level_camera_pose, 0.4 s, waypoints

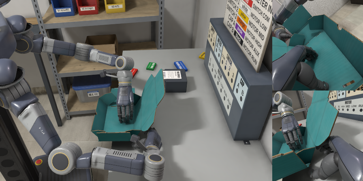R -19 783 696, -54 61 58, 62 -18 76, 62, tips 15 8 124, 21 85 125, 4 85 125, -13 86 121, -28 88 109. L -96 798 865, 1 100 0, 4 0 100, 83, tips 16 3 124, 20 -96 125, 3 -94 124, -12 -96 122, -28 -96 106. Base. Camera 1614, -3 61 79, 100 4 0
R495696424446561558562482576062t500500500i500500500m500500500r500500500l500500500 L476699466501600500504500600083t500500500i500500500m500500500r500500500l500500500 B500500500

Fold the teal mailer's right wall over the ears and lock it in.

L475692466499600500484500599096t500509499i501491500m502489502r500489500l500492496
